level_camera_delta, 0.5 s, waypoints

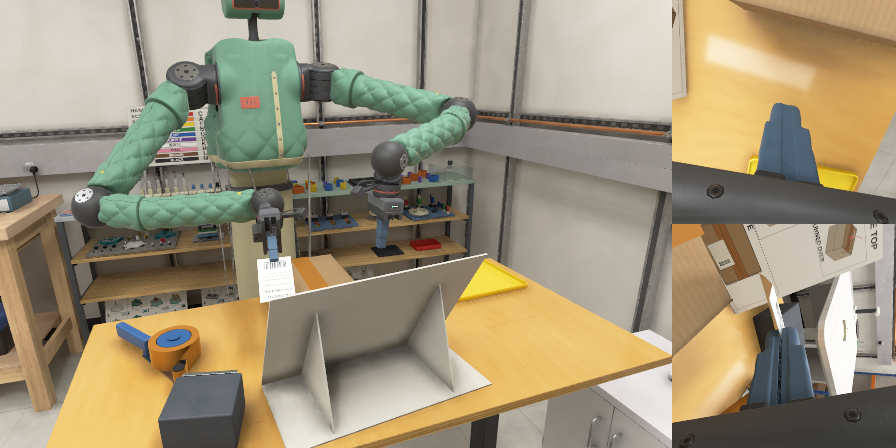R -155 368 924, 17 39 -90, 6 -92 -38, 0. L 100 369 1012, -10 99 -3, -31 0 95, 0. Base. Camera 570, -1 30 95, 100 3 0

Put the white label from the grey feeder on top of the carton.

R611499643485485497500 L501500500500500500501 B500500500
